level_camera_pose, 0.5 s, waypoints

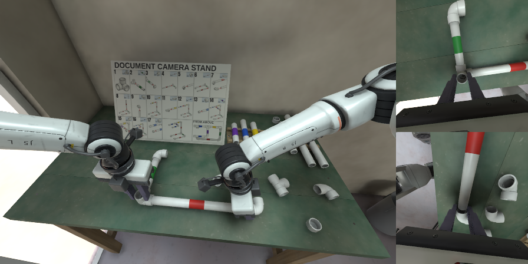R 158 516 186, 34 94 -3, 9 0 100, 32. L -183 485 216, 0 100 1, 100 0 -9, 32. Base. Head -10 44. Camera 538, 0 69 72, 100 0 0
R540629296534594497509500600032 L454621304500600501600500491032 B500500500 E500500

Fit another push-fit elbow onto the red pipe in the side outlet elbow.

R538629297534594497509500600000 L454621304501600501600499491000
